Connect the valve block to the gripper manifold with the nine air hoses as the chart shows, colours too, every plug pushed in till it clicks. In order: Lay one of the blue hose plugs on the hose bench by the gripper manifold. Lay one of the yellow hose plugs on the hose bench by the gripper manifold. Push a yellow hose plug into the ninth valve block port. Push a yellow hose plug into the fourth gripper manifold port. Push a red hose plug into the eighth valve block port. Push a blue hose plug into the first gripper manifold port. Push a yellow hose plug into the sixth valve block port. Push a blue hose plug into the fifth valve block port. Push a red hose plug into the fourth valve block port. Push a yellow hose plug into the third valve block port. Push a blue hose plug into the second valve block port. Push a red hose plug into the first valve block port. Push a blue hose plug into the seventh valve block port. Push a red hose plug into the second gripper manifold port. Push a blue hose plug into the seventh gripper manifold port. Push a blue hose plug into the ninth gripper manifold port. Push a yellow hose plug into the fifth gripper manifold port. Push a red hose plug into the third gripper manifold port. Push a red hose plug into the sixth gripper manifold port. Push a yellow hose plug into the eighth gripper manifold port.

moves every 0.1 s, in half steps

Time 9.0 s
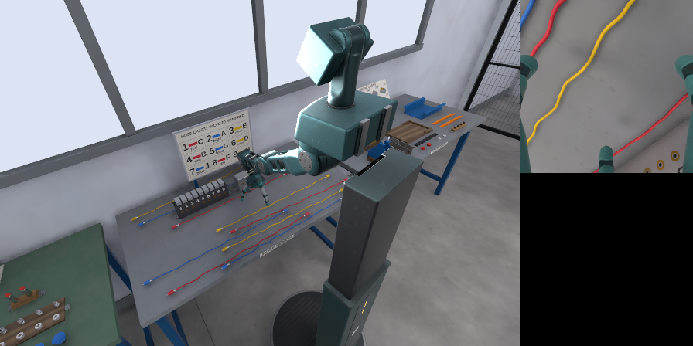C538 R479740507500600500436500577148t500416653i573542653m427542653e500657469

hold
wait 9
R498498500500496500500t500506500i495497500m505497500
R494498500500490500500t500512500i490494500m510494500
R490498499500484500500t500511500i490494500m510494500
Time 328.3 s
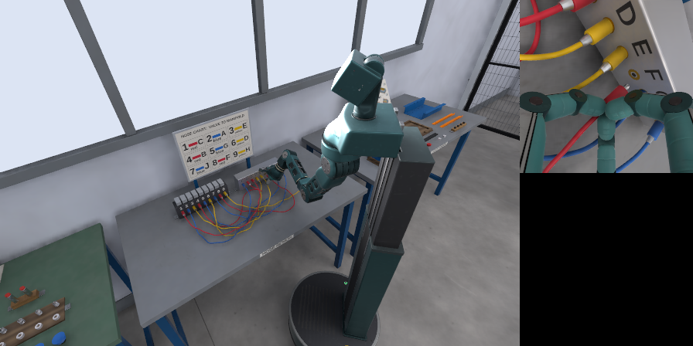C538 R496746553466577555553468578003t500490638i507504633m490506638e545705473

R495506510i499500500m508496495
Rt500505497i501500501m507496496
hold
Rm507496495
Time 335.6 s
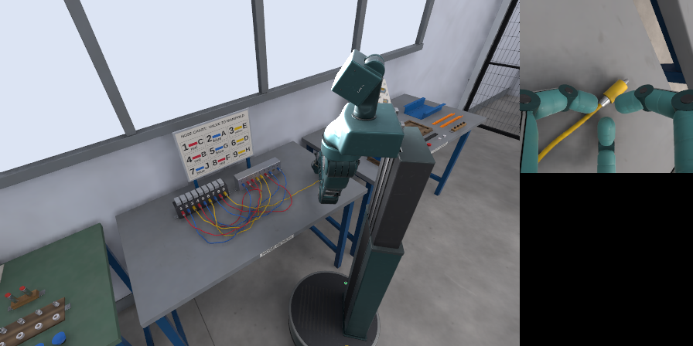C538 R586754561548583529580472447020t500481637i516509636m484509637e565708470

R510514507
R508512505
R504510502
hold
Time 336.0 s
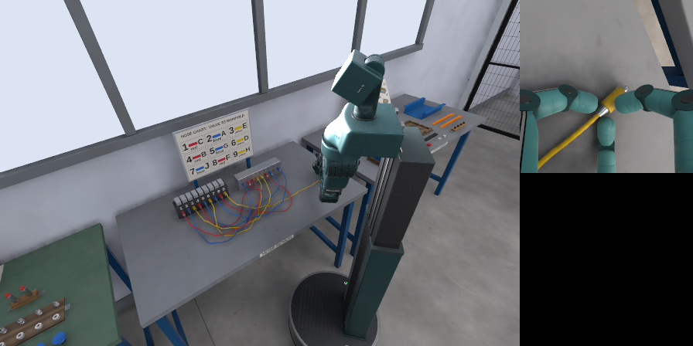C538 R588756562548583529580472447020t500481637i516509636m484509636e565707471

hold
hold
Rt500505500i496498500m504498500
R500508500
Rt500505500i496497500
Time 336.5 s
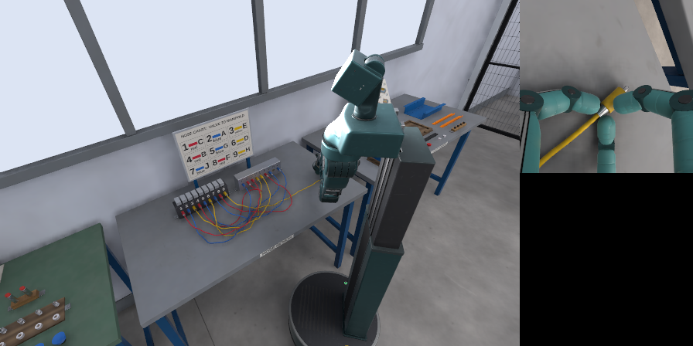C538 R588756563548583529580472447015t500485637i514508636m487508636e565707471

Rt500505500i501500500m504498500
Rt500504500m504498500
Rt500505500m499500500
Rt500501499i497498499m501499499
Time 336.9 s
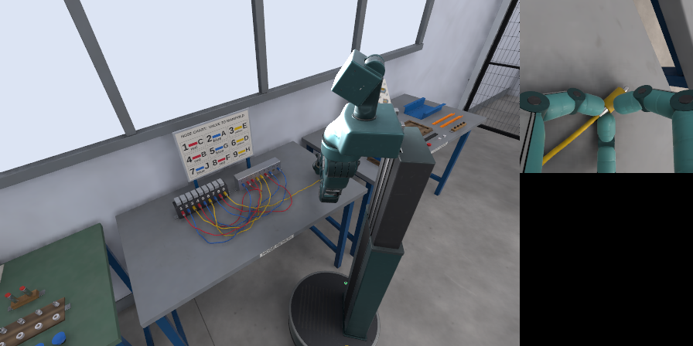C538 R588756563548583529580472447011t500489638i515509636m489506637e565707471

Rt500502497i494496497m504498497
hold
R498508498i495497498
Ri497498499
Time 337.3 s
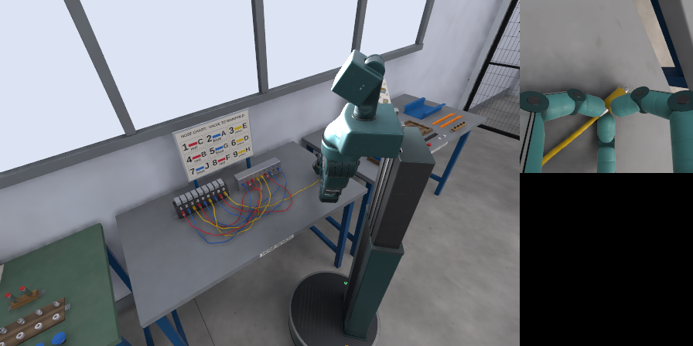C538 R588756563548583529580472447009t500489636i512507634m489507636e565707471

R498510498i498499500
Ri499500501m504498497
hold
R498506498
R498500498
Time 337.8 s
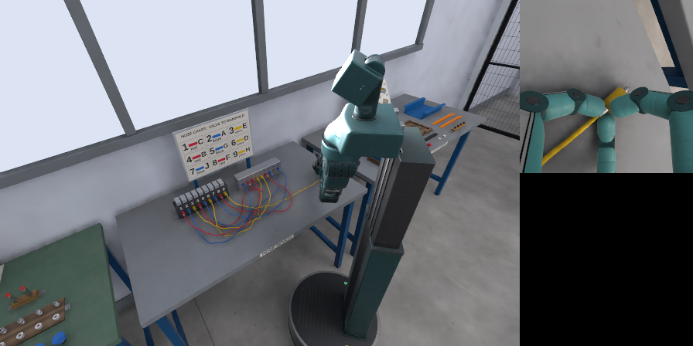C538 R588756563548583529580472447008t500489636i512507634m489506636e565707471

R500488498
R500474498t500503497i499499501m505497496
R500466500t500505497i497498500m506496496
R500466500t500503498i499500500m505497497
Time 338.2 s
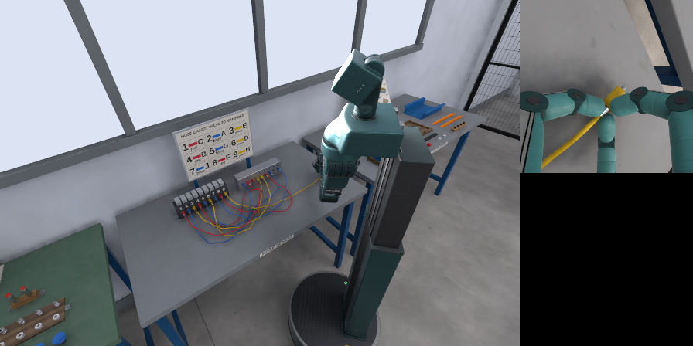C538 R588752562548583529580472447008t500489636i511506635m489506636e565707471

R500474500
hold
hold
hold
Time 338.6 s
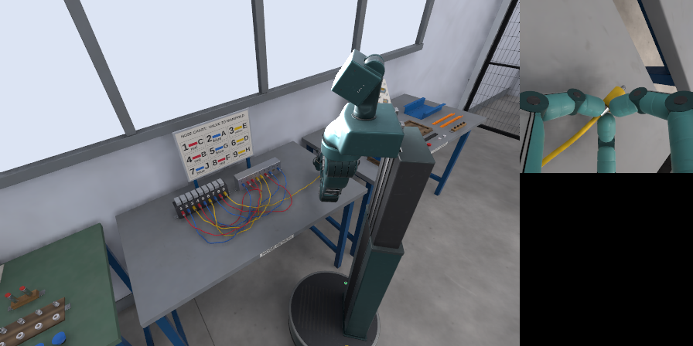C538 R588749562548583529580472447008t500489636i511506635m489506636e566707472

R488496497500494500500
R476492496500486498500
R466490494500480498500
R458486493502474498500
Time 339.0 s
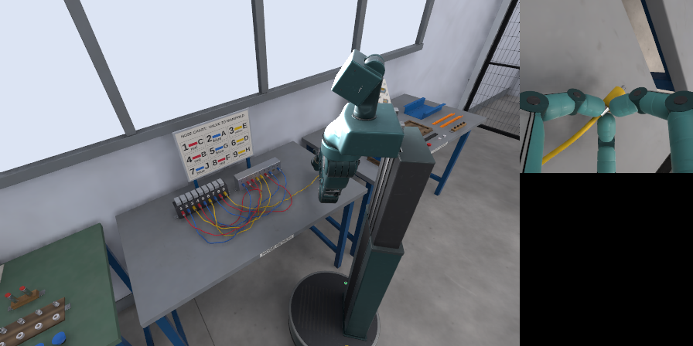C538 R583747562546582533584472455008t500489636i511506635m489506636e564708470

R451484490502468498500m504496497
R445484490502464498500m504496497
R445484490502464498500m504496496
R444482492502464498500m505496496
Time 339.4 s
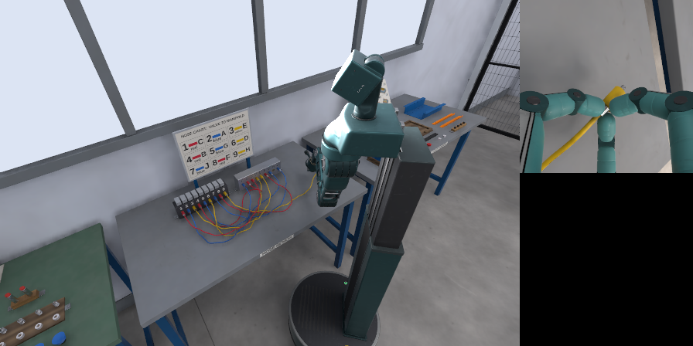C538 R572744560537581546593471477008t500489636i511506635m489506636e562710466

R442484492502464498500t500504497m505495495
R442486492502464498500i496498497m506497496
R444488492502464500500t500505497
R444488492502464500500t500504498i497498498
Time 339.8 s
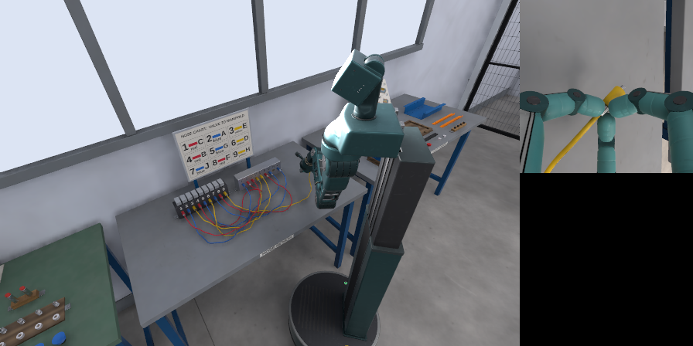C538 R559740559524580556595470503007t500489636i510506634m489506636e561711465

R445490490502464500500t500505497i497498499
R443492490504464500500m506496496
R444494492504464500500
R444496492502464500500t500504498i500500501
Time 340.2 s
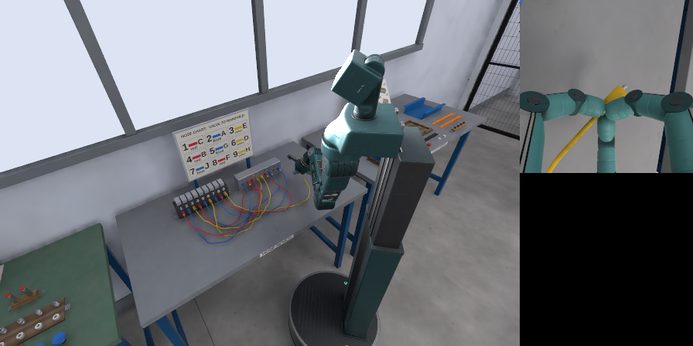C538 R546738557507578562591469528004t500489636i507504633m489506636e559711464

R444496492502462500500t500505497
R444498492504462500500i499500500m507496496
R444500494504464500500
R442502494502464500500t500505497m506496496
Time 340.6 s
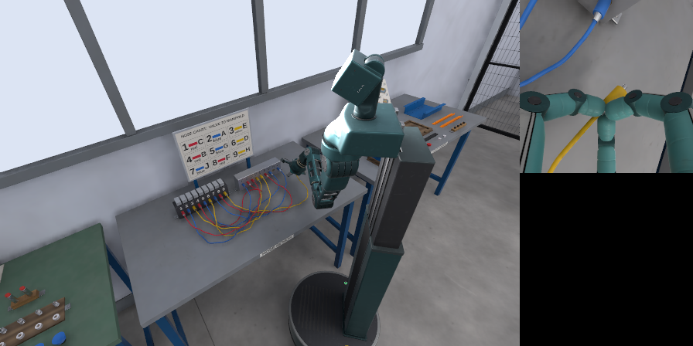C538 R533738555490576564580468551004t500489637i507504633m490506637e557710465

R442504494502464502500i501500501m505497496
R442508498504464502500m506497496
R437516508504464502500t500504497
R434524519502468502500
